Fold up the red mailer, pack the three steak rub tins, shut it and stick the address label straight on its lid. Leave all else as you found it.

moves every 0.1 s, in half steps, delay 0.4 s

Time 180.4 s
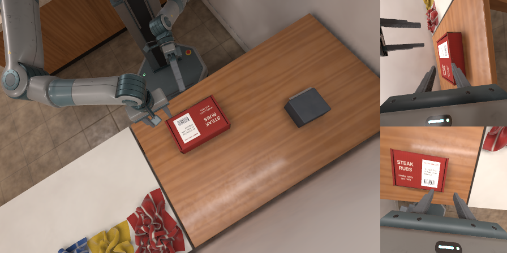C572 R438685310500600500412500452063e356620325 L460694347527541413480591537051e454698483

L501500503500500500500
R501498503
hold
L501498503
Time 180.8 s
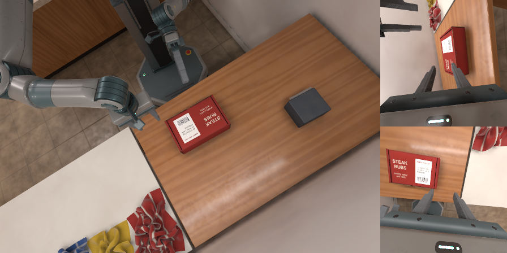C572 R431679307500600500412500452063e348616324 L464688351527541413480591537051e459698484

hold
hold
hold
hold
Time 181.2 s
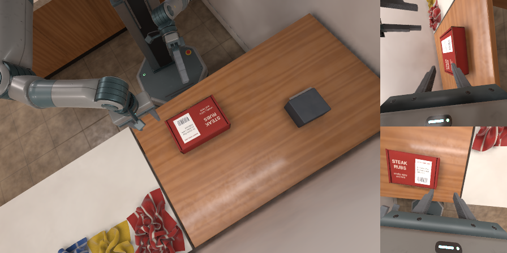C572 R431679307500600500412500452063e348616324 L464688351527541413480591537051e459698484

hold
hold
hold
hold
hold
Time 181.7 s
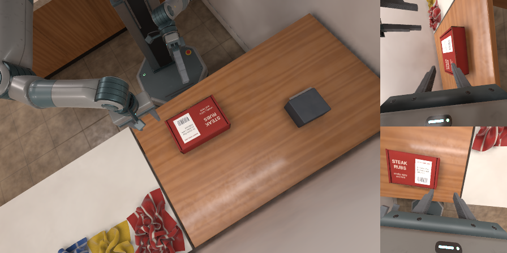C572 R431679306500600500412500452063e348616324 L464688351527541413480591537051e459698484

hold
hold
hold
hold
